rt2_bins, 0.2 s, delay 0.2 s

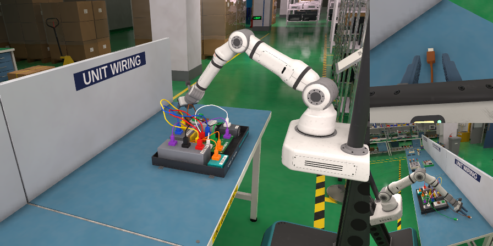R 790 -261 56, 63 -53 -57, -65 -76 0, 38. Base. Camera 64 1320 636, 38 -85 -37, -92 -40 -4

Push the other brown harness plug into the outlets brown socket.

0 138 121 116 128 128 125 181 128 128 128
